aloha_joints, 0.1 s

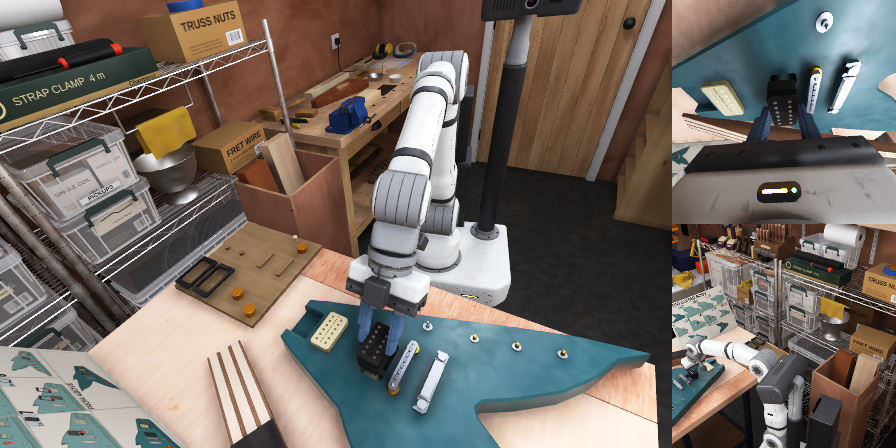R joints 3 4 99 -6 53 15, 587 -48 92, 41 -11 -91, 26 96 1, 37. Torso joints 336. Base. Camera 877 42 561, -72 -32 -61, -31 94 -13
[0.056, 0.076, 1.724, -0.105, 0.919, 0.259, 0.34, 0.336, 0.000, 0.000, 0.000]

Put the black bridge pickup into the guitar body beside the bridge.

[0.052, 0.080, 1.727, -0.110, 0.912, 0.257, 0.25, 0.336, 0.000, 0.000, 0.000]
